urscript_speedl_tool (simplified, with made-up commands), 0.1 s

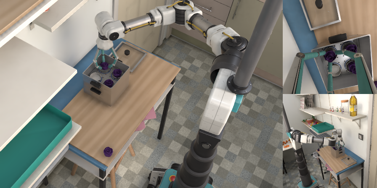R -69 1502 1318, 0 100 -1, 24 -1 -97, 37, tips 0 -24 199, 22 13 199, -22 14 200. Base. Camera 1640, 6 79 60, 100 -8 0

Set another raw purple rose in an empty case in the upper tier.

speedl(in_tool([0.000, 0.000, 0.000, 0.00, 0.00, 0.00]), a=5)
rq_move(223)
set_thumb([0.000, 0.000, 0.000])
set_index([0.000, 0.000, 0.000])
set_middle([0.000, 0.000, 0.000])
set_base([0.000, 0.000, 0.00])
